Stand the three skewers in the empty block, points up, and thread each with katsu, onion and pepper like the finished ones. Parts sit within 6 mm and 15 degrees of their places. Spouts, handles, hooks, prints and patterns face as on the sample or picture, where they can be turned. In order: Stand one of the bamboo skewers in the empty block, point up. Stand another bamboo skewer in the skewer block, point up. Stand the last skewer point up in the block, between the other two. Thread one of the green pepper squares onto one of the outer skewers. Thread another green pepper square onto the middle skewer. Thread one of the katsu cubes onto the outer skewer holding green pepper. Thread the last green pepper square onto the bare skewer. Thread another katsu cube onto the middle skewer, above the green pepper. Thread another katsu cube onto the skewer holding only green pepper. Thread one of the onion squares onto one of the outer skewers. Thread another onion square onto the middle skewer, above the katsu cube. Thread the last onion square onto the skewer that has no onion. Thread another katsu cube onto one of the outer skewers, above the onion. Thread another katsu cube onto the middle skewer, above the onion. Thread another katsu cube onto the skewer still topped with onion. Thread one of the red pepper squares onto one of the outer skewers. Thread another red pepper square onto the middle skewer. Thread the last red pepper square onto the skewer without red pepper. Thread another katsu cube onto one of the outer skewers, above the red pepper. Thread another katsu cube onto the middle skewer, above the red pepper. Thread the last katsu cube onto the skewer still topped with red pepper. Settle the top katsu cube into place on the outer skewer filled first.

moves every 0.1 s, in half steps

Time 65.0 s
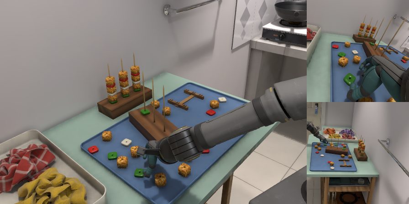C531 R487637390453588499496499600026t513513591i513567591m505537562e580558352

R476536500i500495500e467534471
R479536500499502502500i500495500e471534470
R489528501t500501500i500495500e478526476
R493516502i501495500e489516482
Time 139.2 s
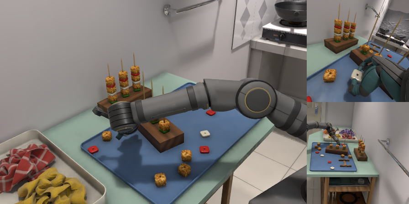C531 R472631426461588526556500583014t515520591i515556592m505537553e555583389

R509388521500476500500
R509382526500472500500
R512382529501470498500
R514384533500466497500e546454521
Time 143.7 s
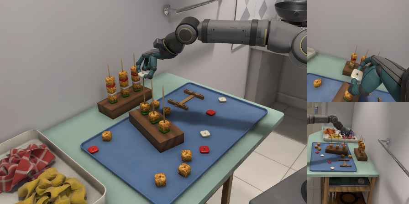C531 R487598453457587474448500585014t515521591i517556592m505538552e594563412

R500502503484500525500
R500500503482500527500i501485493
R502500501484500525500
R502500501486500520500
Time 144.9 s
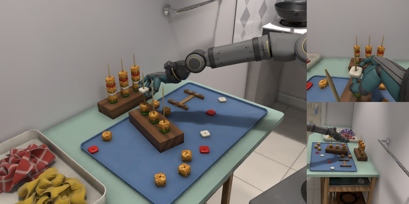C531 R486617452440571463448500586001t516528588i518545588m505538552e600568419

R498560499t500508498i499495499
R500534500t500504500i499498501
Rt500501501i499500502
Rt499499501
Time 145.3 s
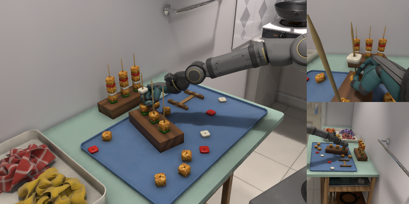C531 R486625452439571463448500586000t516531588i517544588m505538552e599570420

Ri500500501
Ri500500502m500500501
Rt498499502m500500502
Ri499501502m500499504
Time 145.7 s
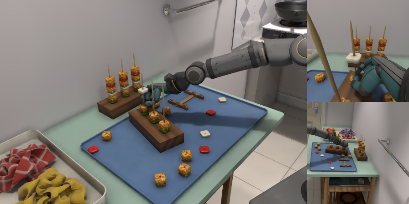C531 R486625452439571463448500586000t516530588i517543589m505538553e599570420

Rm500499504
Rt499498502m500499504
Rm500500503
Rt499498501
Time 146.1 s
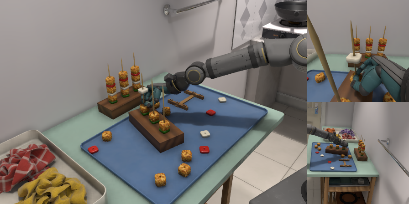C531 R486625452440571463448500586000t515530589i516544589m505536557e599570420

Ri500502502m500500502
Rm500500502
hold
Rt499499501i499501502
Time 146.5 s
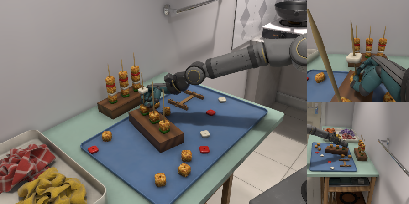C531 R486625452440571463448500586000t515529589i516544590m505537560e599570420

R500502500m500500501
hold
hold
R512494508i500501501
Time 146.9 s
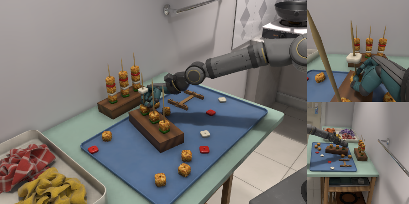C531 R486625452440571463448500586000t515529590i516544591m506536561e599570420

R525484516t500499501i500503501m500500501
R536470523t500497501i499507501
R537460521t500496500i499509500m500500501e542500510
R527448515t500496500i499508500e534496503
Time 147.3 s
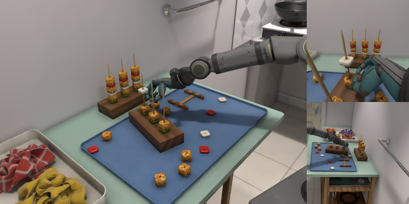C531 R491621455440571463448500585004t515527591i515550592m506536562e604569421

R515440507
R504434501
R500436497
R488452490
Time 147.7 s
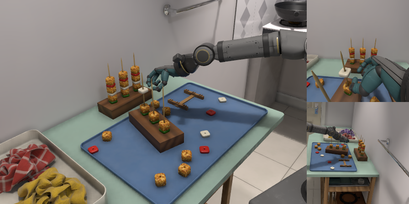C531 R493610456440571463448500586009t515524591i515555592m506536562e607567420

R476470485
R466488479
R467498480
R476502485
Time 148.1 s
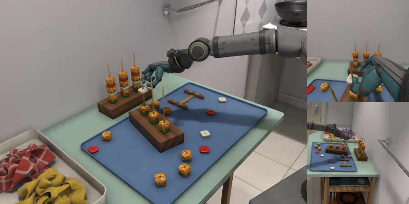C531 R488606453440571463448501585009t515524591i515555592m506536562e603566418

hold
hold
hold
Rt500503500i500497500
Rt500505500i500495500
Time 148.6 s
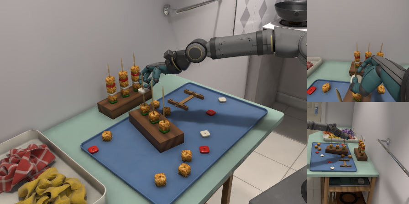C531 R486606452440571463448500586007t515525591i515554592m506536562e602566418

Ri501495500
Ri501496500
Ri500498500
hold
Rt500498499i500498499
Rt500501498i501496498m500500499
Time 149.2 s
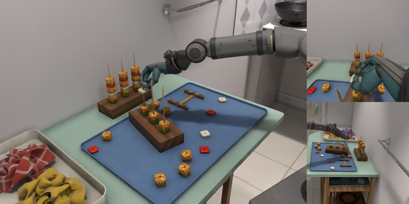C531 R486606452440571463448500585001t515529591i515549592m506536562e602566418

R502502501t500500499i500499500m500500501
R502510501t500501501i500501501
R502524501t500501501
R502540501i500501500
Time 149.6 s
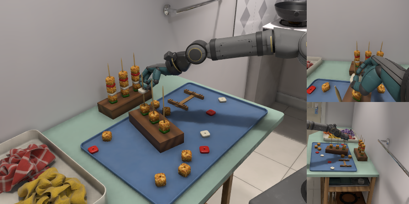C531 R486608452440571463448500585000t515529590i516548592m506536563e602566418

R500552503
R500564503
R500568503
R502562501t498499501i499502501
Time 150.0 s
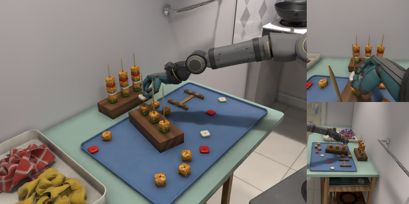C531 R486617452439571463448500585000t516531590i516548591m506536563e601568419

R502548501i499502502
R500532500t497499502
Ri499503502
Rt497498502
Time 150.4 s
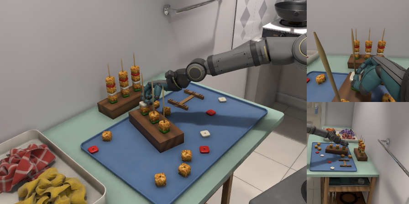C531 R486622452440571463448500586000t515531590i515548591m506536563e600569420

Ri499503502
hold
Rt497497501
hold
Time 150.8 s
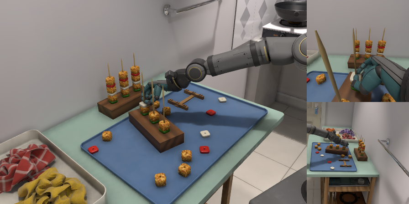C531 R486622452440571463448500586000t515531590i515549592m506536563e600569420

hold
Rt498497502
Rt498497502
hold
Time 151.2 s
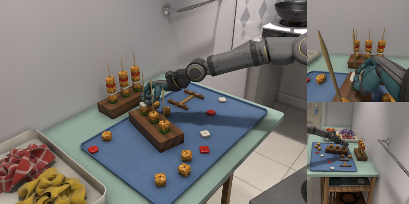C531 R486622452440571463448500586000t514531590i515549592m506536563e600569420

hold
R499500502t498492501i498507501
R500492503t498485501i497514501
R508484507t498479500i497521499
R518476510500498500500t497476498i496524497
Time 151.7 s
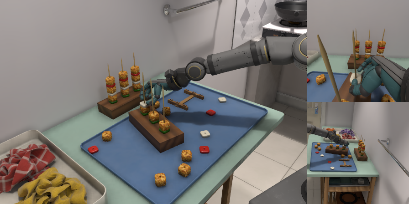C531 R487621453440571463448500585019t512518592i513562593m506536563e600569420

R532472512501492498500t500490499i499510498
R545472512504482495500t501499500i500500499
R563480504505464491500i501495501e566546543
R576490494508448488500t501503500e571566550
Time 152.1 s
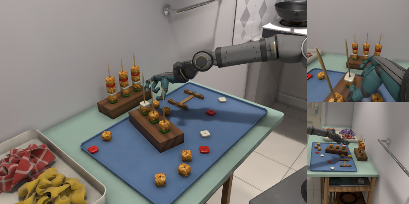C531 R494617454446573459439500580033t513508591i513570591m506536563e609572424

R587502485510434488500
R592514476515428489500i500499500
R593524469516424490500
R593534462516424493500
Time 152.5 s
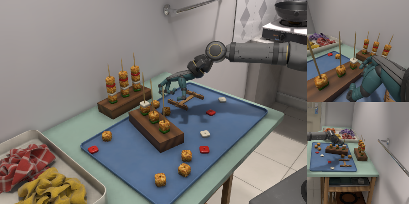C531 R511619450472581448412500548030t513510591i513569592m506536563e620584431

R590542456515422495500
R587550454515422497500
R579556451513426498500e518548513
R569558454511434499500e514546512
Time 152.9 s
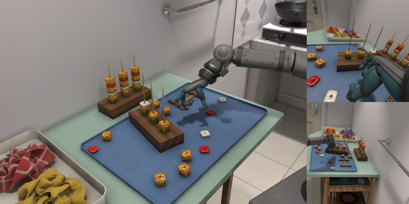C531 R528627441498586450400499502030t513510591i513569591m506536563e625593433

R549552461508450499500
R532540472506466500500
R516524485503482500500
R507510492
